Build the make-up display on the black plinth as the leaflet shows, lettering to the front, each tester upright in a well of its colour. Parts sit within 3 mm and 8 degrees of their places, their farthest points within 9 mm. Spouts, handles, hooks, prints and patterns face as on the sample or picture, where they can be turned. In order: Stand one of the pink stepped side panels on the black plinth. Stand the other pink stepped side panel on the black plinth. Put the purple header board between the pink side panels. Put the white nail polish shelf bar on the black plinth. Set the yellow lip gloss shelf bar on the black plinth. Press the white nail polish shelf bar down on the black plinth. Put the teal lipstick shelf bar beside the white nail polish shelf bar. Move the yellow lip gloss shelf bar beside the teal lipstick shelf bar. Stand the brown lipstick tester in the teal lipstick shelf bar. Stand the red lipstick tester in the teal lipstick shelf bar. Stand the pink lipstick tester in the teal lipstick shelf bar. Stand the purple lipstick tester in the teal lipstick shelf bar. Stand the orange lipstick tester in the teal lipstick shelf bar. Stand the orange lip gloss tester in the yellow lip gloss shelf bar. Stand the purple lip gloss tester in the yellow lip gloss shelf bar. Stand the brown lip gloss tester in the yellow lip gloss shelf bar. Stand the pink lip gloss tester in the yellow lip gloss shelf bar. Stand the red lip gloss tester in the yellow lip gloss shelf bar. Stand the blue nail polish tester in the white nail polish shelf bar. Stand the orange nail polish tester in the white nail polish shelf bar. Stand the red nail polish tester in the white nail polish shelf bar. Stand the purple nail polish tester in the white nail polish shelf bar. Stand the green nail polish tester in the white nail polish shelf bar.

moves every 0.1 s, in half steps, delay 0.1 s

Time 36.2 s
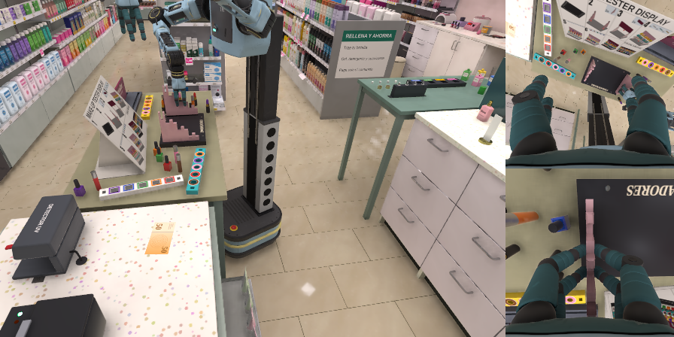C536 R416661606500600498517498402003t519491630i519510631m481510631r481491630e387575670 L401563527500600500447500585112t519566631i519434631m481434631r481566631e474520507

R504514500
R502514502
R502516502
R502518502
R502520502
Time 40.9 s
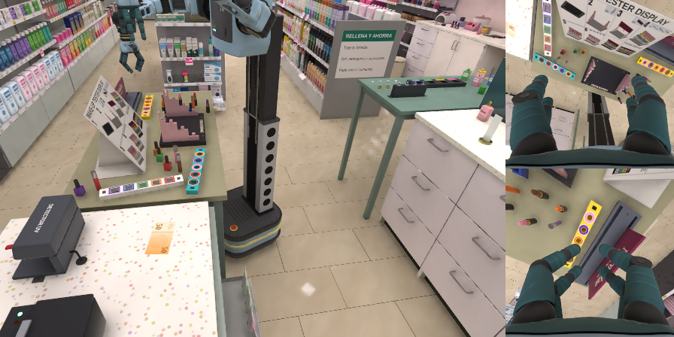C536 R356624621502600500421501439024t519480631i519520631m481520631r481480631e392558689 L401563527500600500447500585112t519566631i519434631m481434631r481566631e475520507

R385554540502548504500e479512459
R387558538502548504500
R395562538502548504500
R411566535502544504500
R441562528502536504500
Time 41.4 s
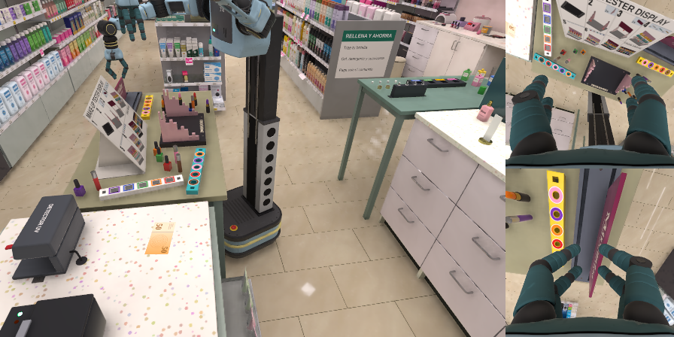C536 R333636630502600500405502469024t519480631i519520631m481520631r481480631e388561681 L401563527500600500447500585112t519566631i519434631m481434631r481566631e475520507

R469554517502526504500
R490536508500516502500
R500518502500508502500
hold
hold
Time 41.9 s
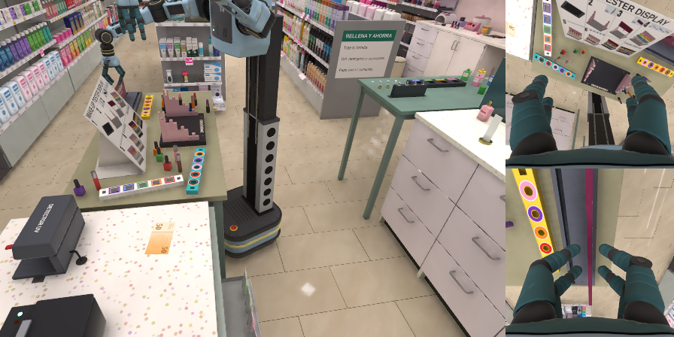C536 R327645633501600500401501483024t519480631i519520631m481520631r481480631e386566675 L401563527500600500447500585112t519566631i519434631m481434631r481566631e475520507

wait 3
R504498498
hold
hold
R504512498
R504528500
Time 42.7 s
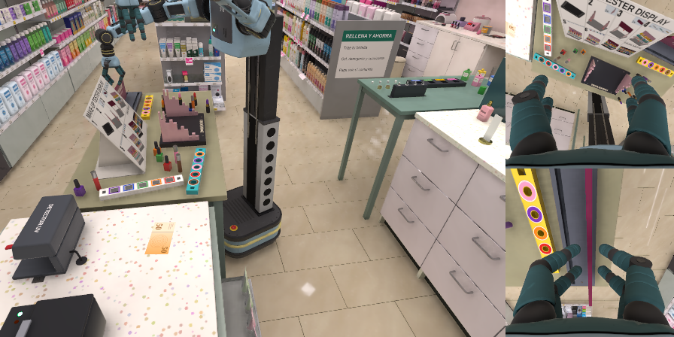C536 R327645632501600500401501483024t519480631i519520631m481520631r481480631e386566675 L401563527500600500447500585112t519566631i519434631m481434631r481566631e475520507

R504548500
R504558500500498502500
R504558500
R504550500
R504534500
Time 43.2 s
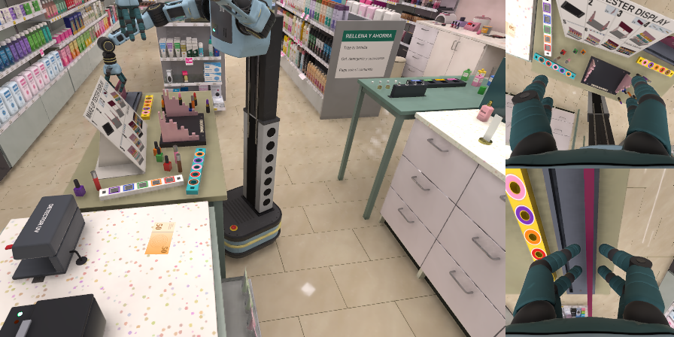C536 R327655632500600500402500483024t519480631i519520631m481520631r481480631e386570672 L401563527500600500447500585112t519566631i519434631m481434631r481566631e475520507

R504520500t500505500i500495500m500495500r500505500
R504508500
Rt500505500i500495500r500505500
R504500500t500505500i500495500m500495500r500505500
Rt500505500i500495500m500495500r500505500
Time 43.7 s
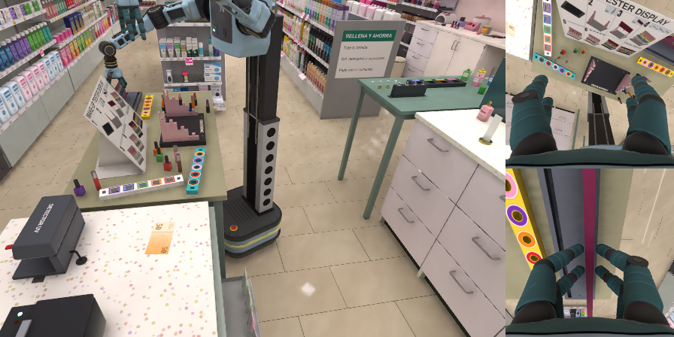C536 R327659632500600500402500482015t519485631i519516631m481516631r481485631e386572670 L401563527500600500447500585112t519566631i519434631m481434631r481566631e475520507

Rt500505500i500495500r500505500
Rt500505500i500495500m500495500r500505500
Rt500505500i500495500m500495500r500505500
Rt500501499i500499499m500499499r500502499
Rt500512493i500481490m500482490r500519490
Rt500523485i500465476m500466477r500534476
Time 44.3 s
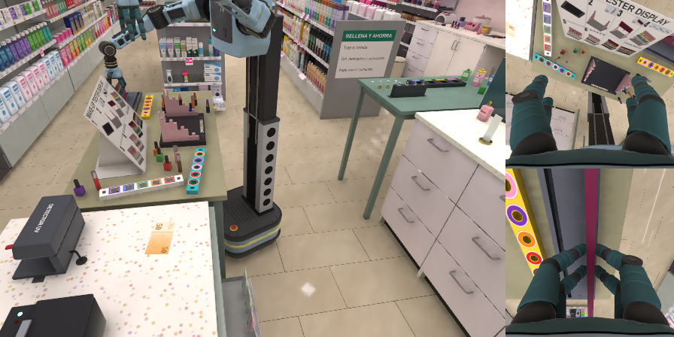C536 R327659632500600500402500482005t519490631i519512632m481511631r481490632e386572670 L401563527500600500447500585112t519566631i519434631m481434631r481566631e475520507

Rt500530479i500457464m500458465r500542464
Rt500528481i500458465m500459466r500541465
Rr500540466
hold
R506494500
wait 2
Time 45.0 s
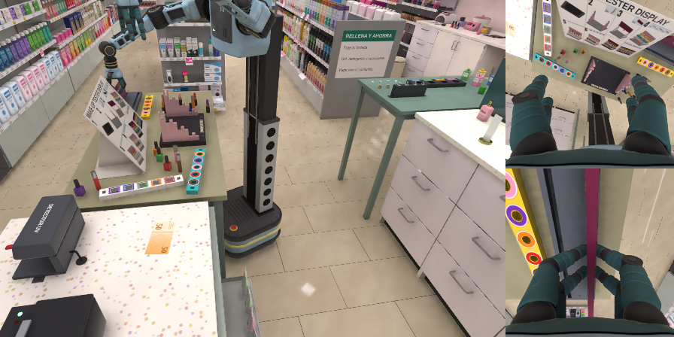C536 R327659632500600500402500482001t519492630i519509630m481509630r481492630e386572670 L401563527500600500447500585112t519566631i519434631m481434631r481566631e475520507

hold
R504478500
R504456500
R506424498e497464518
R512396494500500498500
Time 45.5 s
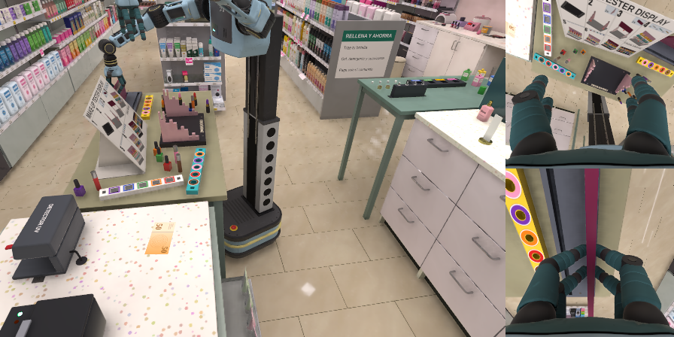C536 R327655632500600500402500482001t519492630i519509630m481509630r481492630e386571672 L401563527500600500447500585112t519566631i519434631m481434631r481566631e475520507

R520374489
R529364481502500496500
R543366468
R557372458502500496500
R572384447
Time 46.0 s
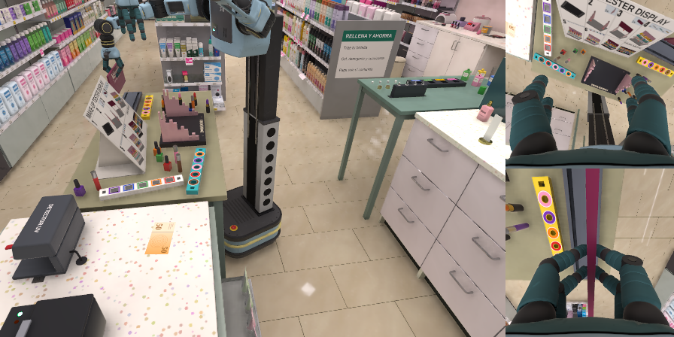C536 R332631629501600500402501482001t519492630i519509630m481509630r481492630e387561679 L401563527500600500447500585112t519566631i519434631m481434631r481566631e475520507

R584396441e500464508
R594410433500500496500
R602422426
R607434422
R611444418502500496500
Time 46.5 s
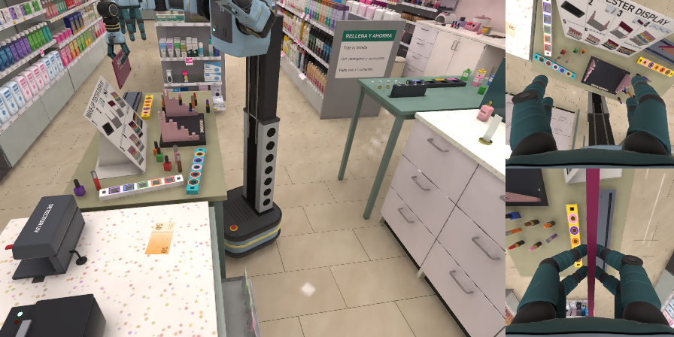C536 R349612616503600500402503482001t519493630i519509630m481509630r481492630e388555681 L401563527500600500447500585112t519566631i519434631m481434631r481566631e475520507

R613456416
R617466414500500494500
R619478412e482488445
R619486412500500496500
R619498412500500496500
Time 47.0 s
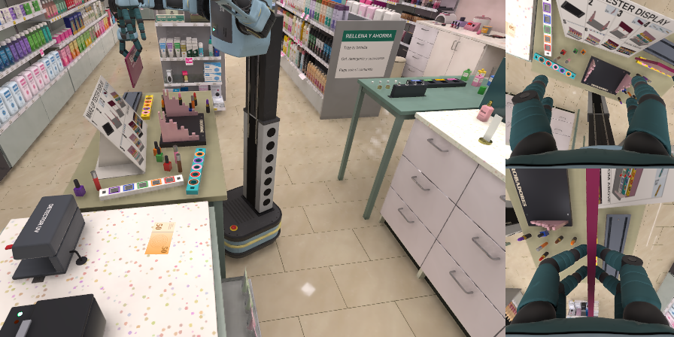C536 R373604597505600501402505482001t519493630i519509630m481509630r481492630e385552672 L401563527500600500447500585112t519566631i519434631m481434631r481566631e475520507

R619508414
R619520414500500496500
R615528414500500496500e491510402
R609536414t500527483i500458464e495510404
R597542421500500496500
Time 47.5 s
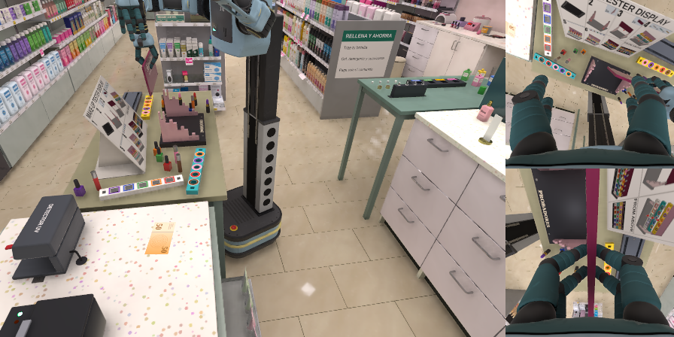C536 R394608581507600502402507483001t519493630i519509630m481509630r481492630e382553658 L401563527500600500447500585112t519566631i519434631m481434631r481566631e475520507

R570542436
R540540455
R519528475498500498500
hold
hold
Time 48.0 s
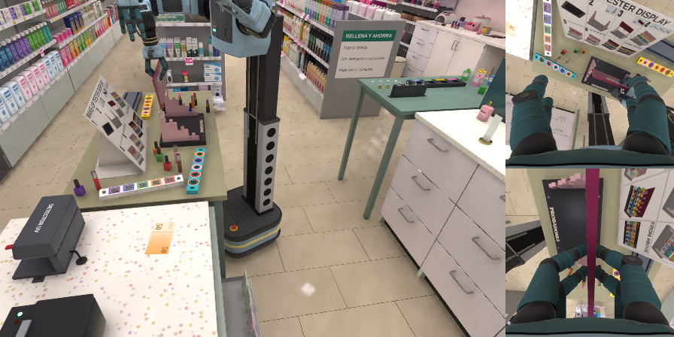C536 R404616570508600502402509483001t519492630i519509630m481509630r481492630e382556644 L401563527500600500447500585112t519566631i519434631m481434631r481566631e475520507

hold
hold
hold
hold
hold
R500500502
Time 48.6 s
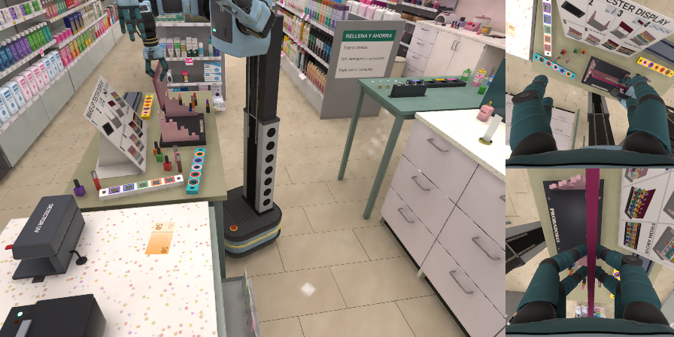C536 R405616570509600502402509483001t519492630i519509630m481509630r481492630e382556644 L401563527500600500447500585112t519566631i519434631m481434631r481566631e475520507

hold
R500500502
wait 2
R502500500
R500504500500500498500
R500508500
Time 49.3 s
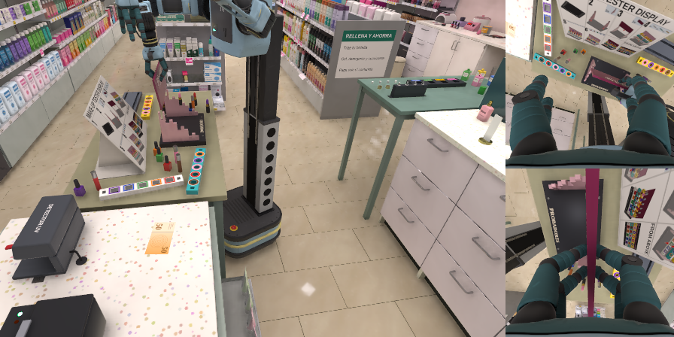C536 R404616570509600502402509483001t519492630i519509630m481509630r481492630e382556644 L401563527500600500447500585112t519566631i519434631m481434631r481566631e475520507

R498510502
R500512502500500498500
R500512502
R502512502
R500512500
